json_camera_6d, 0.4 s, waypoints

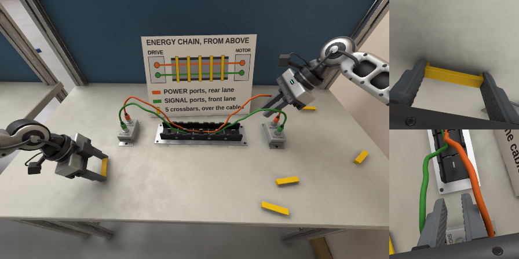R 230 -62 514, -50 55 67, 2 -77 64, 20. L -298 122 519, 33 53 78, -27 -74 62, 68. Base. Head 0 50. Camera 492, 0 -64 -77
{"right": {"position": [0.230, -0.062, 0.514], "rotation": [-0.866, -0.334, -0.373, 0.019, -0.767, 0.642], "gripper": 0.020}, "left": {"position": [-0.298, 0.122, 0.519], "rotation": [-0.904, 0.415, 0.104, -0.267, -0.737, 0.620], "gripper": 0.068}, "base": [0.000, 0.000, 0.000], "head": [0.001, 0.872]}

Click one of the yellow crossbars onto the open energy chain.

{"right": {"position": [0.230, -0.062, 0.514], "rotation": [-0.866, -0.334, -0.373, 0.019, -0.767, 0.642], "gripper": 0.020}, "left": {"position": [-0.253, 0.088, 0.483], "rotation": [-0.912, 0.391, 0.123, -0.235, -0.745, 0.624], "gripper": 0.058}, "base": [0.000, 0.000, 0.000], "head": [0.002, 0.872]}
